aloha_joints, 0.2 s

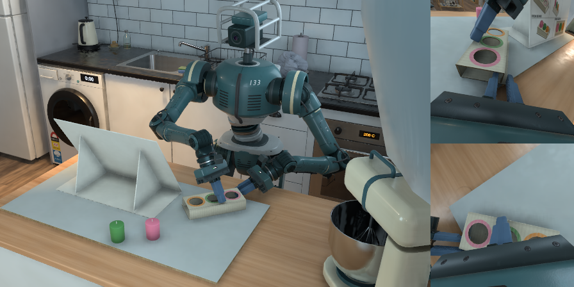R joints 70 5 -64 68 -114 72 -9, 575 88 63, 23 46 -86, 89 -45 0, 0. L joints 7 37 -21 121 -123 45 -20, 461 106 28, 59 -69 -42, -77 -64 -3, 18. Torso joints 407. Base. Camera 1805 515 869, -85 -31 -42, -35 94 1
[0.116, 0.649, -0.369, 2.114, -2.150, 0.786, -0.348, 0.16, 1.223, 0.087, -1.125, 1.182, -1.983, 1.265, -0.151, 0.00, 0.407, 0.000, 0.000, 0.000]

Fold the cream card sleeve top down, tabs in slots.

[0.068, 0.717, -0.312, 2.178, -2.100, 0.785, -0.337, 0.16, 1.238, 0.092, -1.120, 1.196, -1.980, 1.280, -0.131, 0.00, 0.407, 0.000, 0.000, 0.000]
